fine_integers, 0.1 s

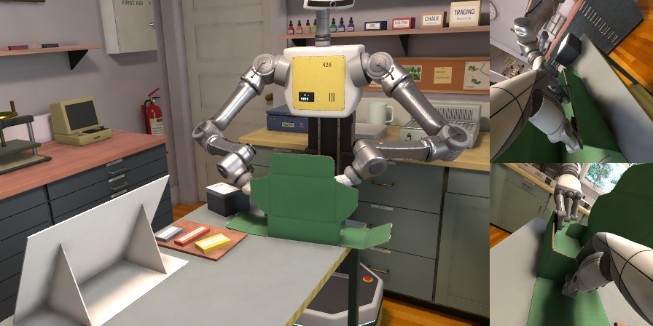R 586 -17 29, -4 29 -96, 27 93 27, 0, tips 19 45 122, 19 61 124, 6 49 68, -11 46 59. L 548 134 52, 31 -18 -93, 1 98 -19, 27, tips 15 -20 122, 17 -81 123, 7 -47 81, -11 -44 71. Base. Camera 1818 476 637, -86 -42 -30, -42 91 -5
58576,-1671,2896,-4022,-30037,-4343,0,1874,4462,12150,1883,6103,12425,645,4923,6779,-1085,4628,5916,54817,13381,5191,-306,28094,-2729,2738,1469,-2018,12220,1653,-8085,12342,706,-4668,8055,-1093,-4351,7095,0,0,0

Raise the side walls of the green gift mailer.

58408,-1658,1772,-4100,-29828,-4133,0,1963,5598,11765,2102,4807,11762,699,4885,6751,-1096,4714,6012,56746,16713,6890,-341,28098,-2760,2738,1522,-2058,12222,1691,-8114,12340,702,-4706,7987,-1094,-4388,7116,-8,19,1
